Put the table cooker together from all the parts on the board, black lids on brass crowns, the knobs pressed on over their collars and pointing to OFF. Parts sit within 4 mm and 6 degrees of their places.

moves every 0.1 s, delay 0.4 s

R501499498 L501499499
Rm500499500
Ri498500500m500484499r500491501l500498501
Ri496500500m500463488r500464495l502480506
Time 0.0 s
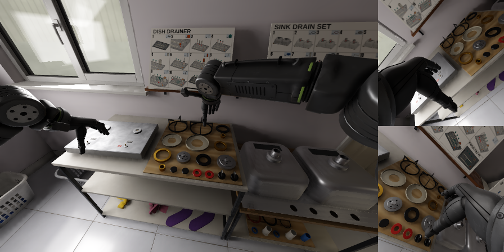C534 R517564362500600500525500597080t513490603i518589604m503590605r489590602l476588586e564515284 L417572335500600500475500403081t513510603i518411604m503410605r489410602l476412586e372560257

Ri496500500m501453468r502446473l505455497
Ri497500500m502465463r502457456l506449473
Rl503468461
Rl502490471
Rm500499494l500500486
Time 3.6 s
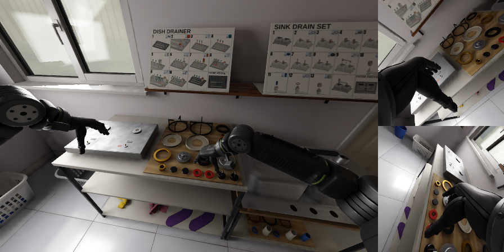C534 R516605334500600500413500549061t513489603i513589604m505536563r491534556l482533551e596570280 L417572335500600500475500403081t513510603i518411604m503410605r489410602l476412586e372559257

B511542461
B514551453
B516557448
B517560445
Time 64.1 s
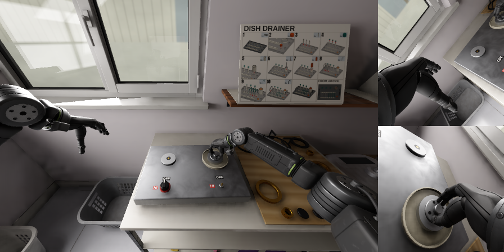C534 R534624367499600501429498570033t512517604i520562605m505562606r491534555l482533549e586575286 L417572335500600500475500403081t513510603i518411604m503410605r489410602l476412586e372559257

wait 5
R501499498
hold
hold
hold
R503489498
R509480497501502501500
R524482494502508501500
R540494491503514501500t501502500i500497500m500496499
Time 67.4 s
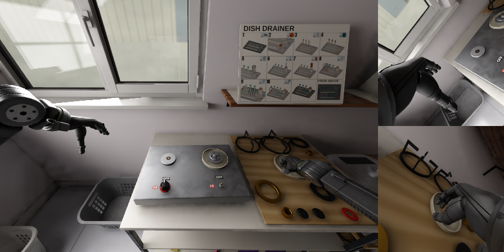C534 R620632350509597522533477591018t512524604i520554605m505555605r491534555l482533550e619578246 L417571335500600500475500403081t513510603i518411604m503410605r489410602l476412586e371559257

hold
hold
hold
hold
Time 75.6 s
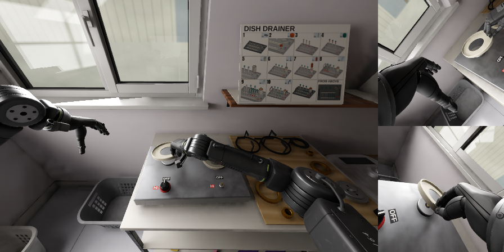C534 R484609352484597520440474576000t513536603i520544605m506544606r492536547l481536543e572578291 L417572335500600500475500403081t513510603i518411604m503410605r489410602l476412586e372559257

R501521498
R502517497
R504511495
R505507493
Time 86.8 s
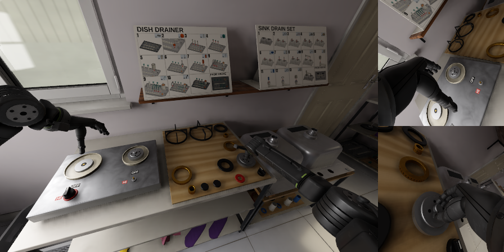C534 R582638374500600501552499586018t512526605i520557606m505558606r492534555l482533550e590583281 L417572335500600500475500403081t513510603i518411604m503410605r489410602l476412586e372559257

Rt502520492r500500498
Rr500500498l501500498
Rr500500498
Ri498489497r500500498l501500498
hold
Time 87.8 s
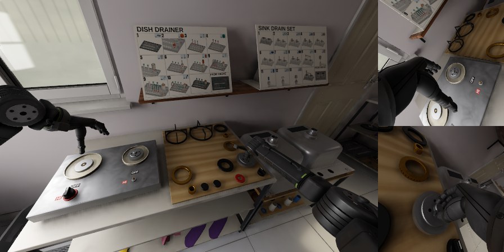C534 R582638374500600501552499585014t513529604i521556605m504556605r492534551l483533546e590583281 L417572335500600500475500403081t513510603i518411604m503410605r489410602l476412586e372559257

R541453489500483500500
R544452489500482500500r499501499l500501500e530476482
R538460491500484500500e523478484
R529468493500488500500
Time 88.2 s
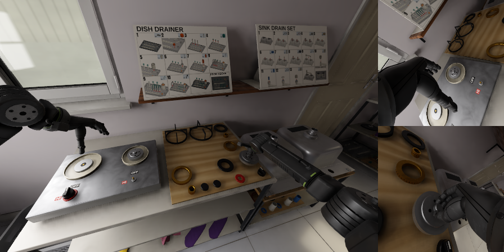C534 R587629373501600502545498589014t513529604i521555605m504556605r492534548l483533544e596579277 L417572335500600500475500403081t513510603i518411604m503410605r489410602l476412586e372559257

R516481495500493500500
Rt501519492r500501499l500501499
R502497498
hold
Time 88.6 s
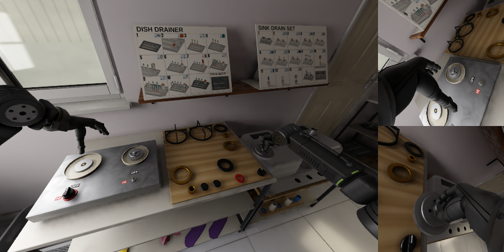C534 R599616370500600502529498596014t512529604i521555605m504556605r491534548l482534544e603573272 L417571335500600500475500403081t513510603i518411604m503410605r489410602l476412586e371560257

hold
hold
B500500504
B500501511
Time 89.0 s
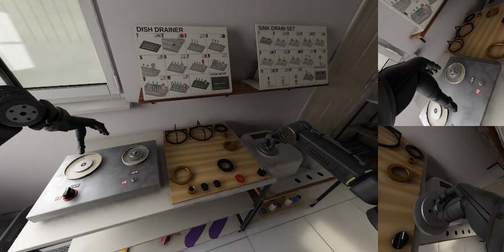C534 R602613369500600502524498597014t511529604i520555605m504556605r491535547l482535543e606571271 L417572335500600500475500403081t513510603i518411604m503410605r489410602l476412586e371559257

B500501520
B500502528
B500502536
B500503544
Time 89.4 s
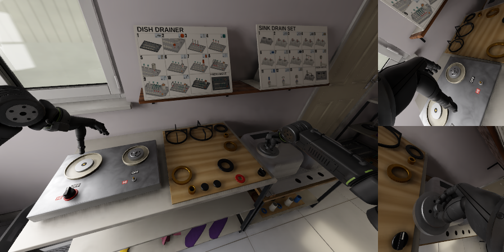C534 R602613369500600502525498597014t511529604i520555605m504556605r491535547l482535543e606571270 L417572335500600500475500403081t513510603i518411604m503410605r489410602l476412586e371559257

B500503551
Rt503520492i498489496m501490496r500501500 B501503558
B501503564
B500504569
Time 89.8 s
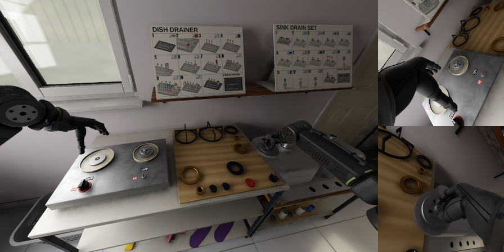C534 R602613369500600502525498597014t511529604i520555605m504556605r491535547l482535543e607571269 L417572335500600500475500403081t513510603i518411604m503410605r489410602l476412586e372559259

B500505574
B500505578
B500504582
Rt504520493 B500504584
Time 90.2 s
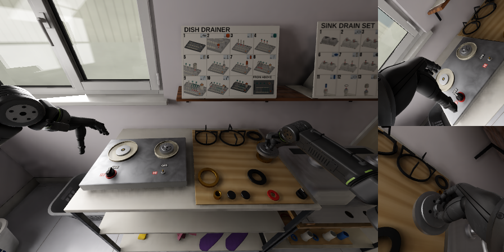C534 R602613369500600501525499597014t511529604i520554605m506556605r492536547l482535543e605571271 L417572335500600500475500403081t513510603i518411604m503410605r489410602l476412586e371559257

B500505586
B501505587
B500505588
B500505587
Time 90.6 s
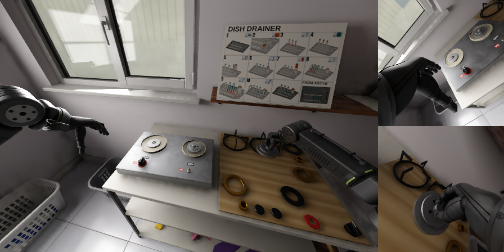C534 R602613369500600501525498597014t511529604i521554605m506556605r492536547l482535543e608571267 L417572335500600500475500403081t513510603i518411604m503410605r489410602l476412586e373559260

B500505585
B501505582
B500505580
B500504576
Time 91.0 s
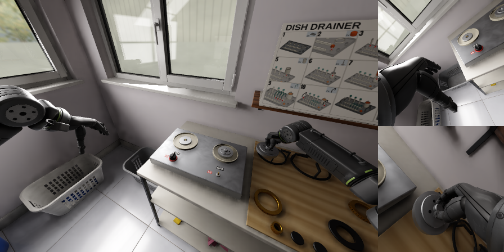C534 R602613369500600501525499597014t512528605i521554605m506556605r492536547l482535543e606571270 L417572335500600500475500403081t513510603i518411604m503410605r489410602l476412586e371559256

Rt505521492 B500504571
B501504565
B500504560
B500503553
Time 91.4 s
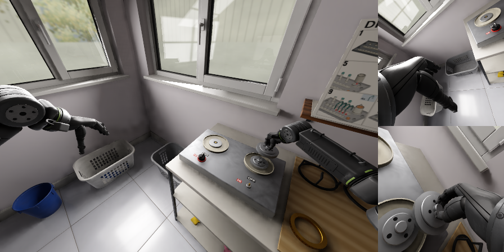C534 R602613369500600501525499597014t512528605i521554605m506556605r492536547l482535543e607571267 L417572335500600500475500403081t513510603i518411604m503410605r489410602l476412586e373559260

B500502546
B500502538
B500502531
B500501523
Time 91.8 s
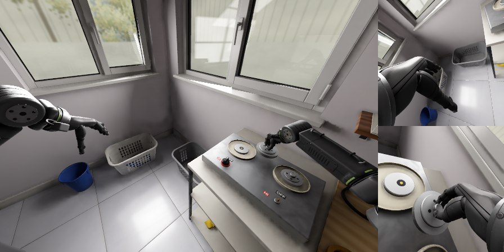C534 R602613369500600501525499597014t513528605i521555605m506556605r492536547l482535543e606571271 L417572335500600500475500403081t513510603i518411604m503410605r489410602l476412586e372559257

B500500514
B500500506
hold
hold
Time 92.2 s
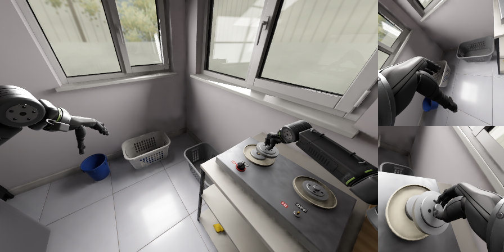C534 R602613369501600502525498597014t513528605i521555605m506556605r492536547l482535543e606571271 L417572335500600500475500403081t513510603i518411604m503410605r489410602l476412586e372559257

hold
hold
R498507500499500500500t502521492i497489496m499491497
R496516501498499500500
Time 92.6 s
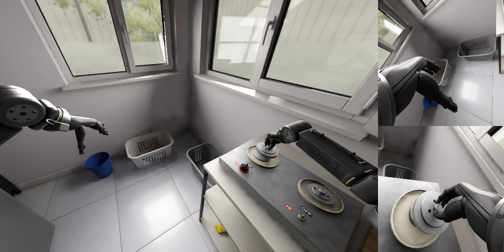C534 R602613369500600502525498597014t513528605i521555605m506556605r492536547l482535543e606571271 L417572335500600500475500403081t513510603i518411604m503410605r489410602l476412586e371559257

R494521502
R495521502498499500500
R497516500
R499513499
R500509498
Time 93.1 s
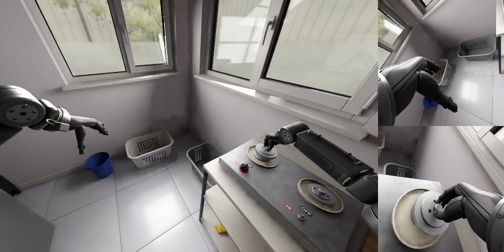C534 R601616370500600500524500597014t513528605i519555605m505556605r492536547l482535543e605572272 L417572335500600500475500403081t513510603i518411604m503410605r489410602l476412586e371559257

R500508499t502516495i499491498m500493498
R500505499t501505498i500497499m500498499
Rt500499500i500501500m500501500
Rt500499500m500501500
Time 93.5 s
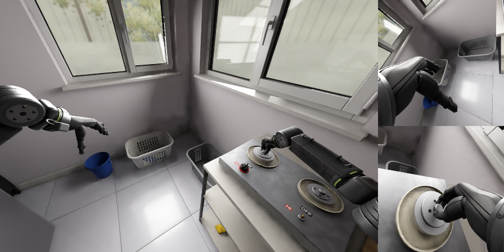C534 R600623370500600498523501597014t513528605i519555605m505556605r492536547l482535543e602575273 L417572335500600500475500403081t513510603i518411604m503410605r489410602l476412586e371559257

Rt500499500i499502500m500502500
Rt500498500i500502500m500502500
Rt500493500i500506500m500506500r500499501l500500501
Rt500491500i500507500m500506500r500500503l501498502
Ri500504500m500503500r500499503l500499504
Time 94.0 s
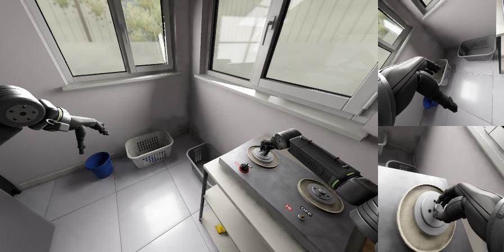C534 R600624370500600499524501597019t512526605i519557605m505558605r492536547l482535543e602576273 L417572335500600500475500403081t513510603i518411604m503410605r489410602l476412586e371559257

Ri501500500m500499500r500498504l500499503
Rr500498504
Ri500498500l500500501
Rl501500501
Rr500500502
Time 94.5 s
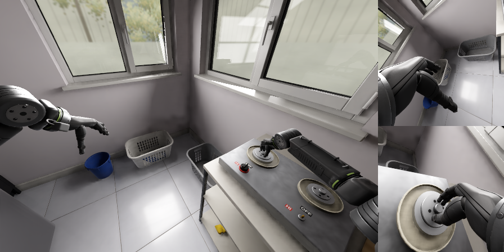C534 R600624370500600499524501597033t512518605i519564605m505564605r492536550l482533545e602576273 L417572335500600500475500403081t513510603i518411604m503410605r489410602l476412586e371559257

Rl500500501
Rl500500501
Rr500500501l500500501
Rl500500501
Rl500500501
Rl500500501
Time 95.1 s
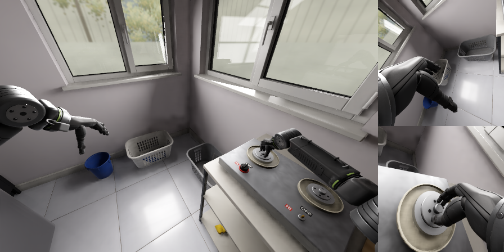C534 R600624370500600499524501597032t512517605i520561605m505562605r492533555l482533549e602576273 L417572335500600500475500403081t513510603i518411604m503410605r489410602l476412586e371559257

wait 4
R500498499
hold
hold
hold
R499491498
R497484496500502500500
R493484494502506500500
R490490493503510500500t500504500i500498500m500497500
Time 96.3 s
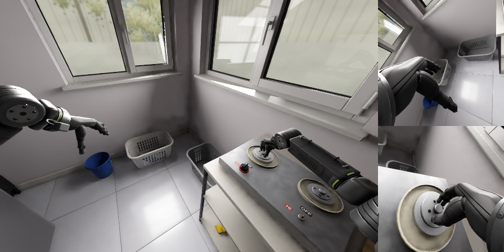C534 R600624370500600499524501597032t512517605i520561605m505562605r492533555l482533550e602575273 L417572335500600500475500403081t513510603i518411604m503410605r489410602l476412586e371559257

R490496493503511500500t501508498m500497499
R492499494502510500500t503527491i499488497m500488496r500501498l501500499
R495500496t500502500i500499500m500499500r500501500l501500501
Rt501515495i499492498m500492498r500500499l500500499
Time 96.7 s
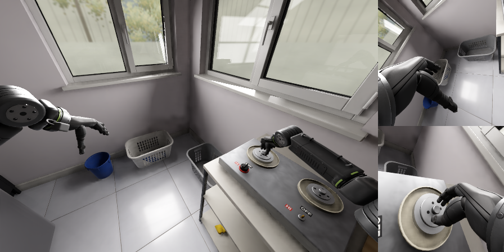C534 R599620369500600500527500596032t512517605i520561605m505562605r492533555l482533550e603574272 L417572335500600500475500403081t513510603i518411604m503410605r489410602l476412586e371559257

Rt499487504i501504502m500504502r500500501l500500501
Ri501503501
Rr500500501
hold
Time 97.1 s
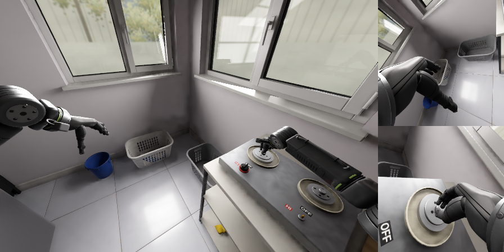C534 R596620368501600502537498593011t513531602i519555604m505555604r492534555l482533550e604575271 L417572335500600500475500403081t513510603i518411604m503410605r489410602l476412586e372559257

B500499495
B501496487
B502494476
B502491467
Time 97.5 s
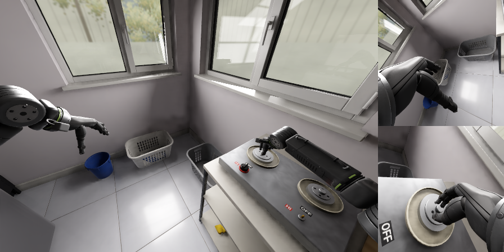C534 R596620368501600502537498593023t513522605i520557605m505557605r492534555l482533550e604575271 L417572335500600500475500403081t513510603i518411604m503410605r489410602l476412586e371559257

B503489457
B503486448
B504484440
B504482434
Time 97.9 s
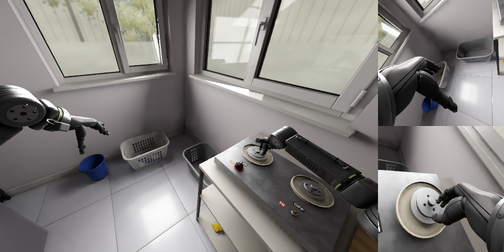C534 R596619368501600502537498593024t513521605i520558605m505557605r492534556l482533550e604575273 L417572335500600500475500403081t513510603i518411604m503410605r489410602l476412586e371559256

B504480428
B504479423
B504478419
B504478416
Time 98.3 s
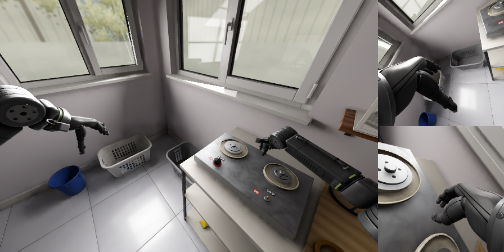C534 R596620368501600502537498593024t513521605i520558605m505557605r492534556l482533550e602575274 L417572335500600500475500403081t513510603i518411604m503410605r489410602l476412586e370559254

B504477415
B505477415
B505478416
B504478418
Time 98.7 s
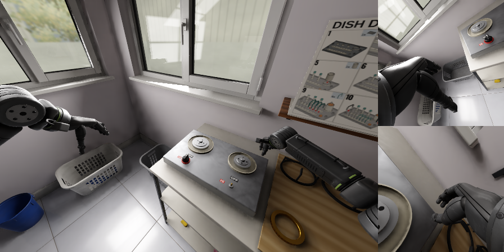C534 R596620368501600502537498593024t513521605i520558605m505557605r492534556l482533550e604575271 L417572335500600500475500403081t513510603i518411604m503410605r489410602l476412586e372559257

B504479422
B504480427
B504482432
B503484439
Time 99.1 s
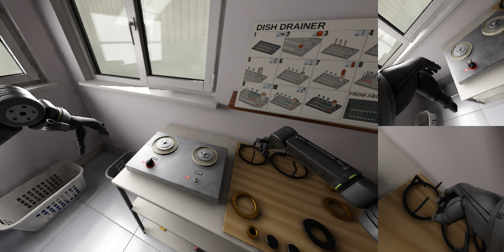C534 R596620368501600502537498593024t513521605i520558605m505557605r492534556l482533550e601575274 L417572335500600500475500403081t513510603i518411604m503410605r489410602l476412586e369559253

B503486447
B503488455
B503490464
B502493474
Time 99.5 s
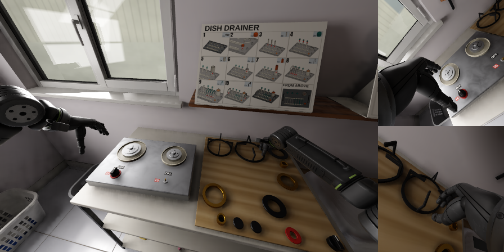C534 R595620368500600502537498593024t513521605i520558605m505557605r492534556l482533550e604575271 L417572335500600500475500403081t513510603i518411604m503410605r489410602l476412586e371559257

B501496484
hold
hold
hold
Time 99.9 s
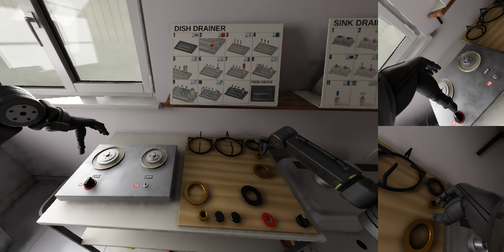C534 R595620368500600502537498593024t513521605i520558605m505557605r492534556l482533550e603575272 L417572335500600500475500403081t513510603i518411604m503410605r489410602l476412586e370559256

hold
hold
hold
hold
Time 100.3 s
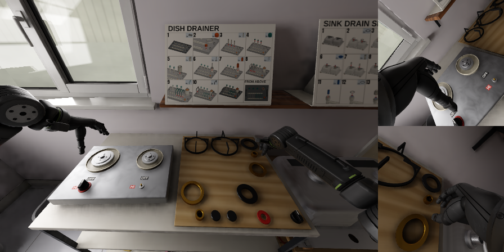C534 R596619368501600502537498593024t513521605i520558605m505557605r492534556l482533550e604575271 L417572335500600500475500403081t513510603i518411604m503410605r489410602l476412586e372559257

hold
R500510498
R501522498
R502538497
R502546498500501500500
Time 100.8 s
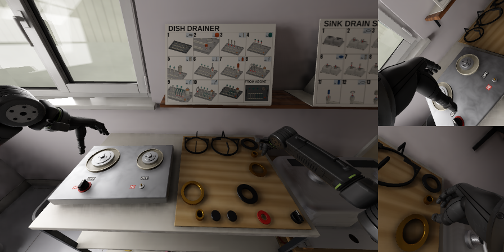C534 R596620368501600502537498593024t513521605i520558605m505557605r492534556l482533550e604575271 L417572335500600500475500403081t513510603i518411604m503410605r489410602l476412586e371559257

R501546497
R501540498
R501530498
R500521498
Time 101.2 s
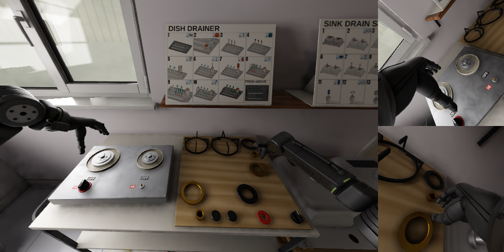C534 R596630368501600502537498593024t513521605i520558605m505557605r492534556l482533550e603580271 L417572335500600500475500403081t513510603i518411604m503410605r489410602l476412586e372559257

R500511498
hold
hold
Rt500505500i500497500m500498500
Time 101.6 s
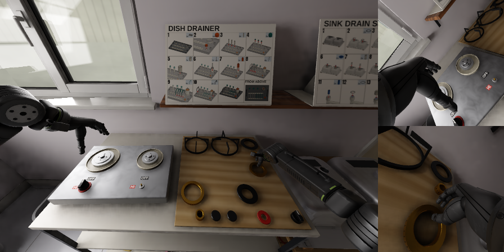C534 R596641367501600501538499592024t513521605i520558605m505557605r492534556l482533550e600584271 L417572335500600500475500403081t513510603i518411604m503410605r489410602l476412586e372559257

Rt500507500i500495500m500495500
Ri500495500
Rt500508499i500495500m500495500
Rt500508499i500495500m500495500
Rt500508499i500495500m500495500
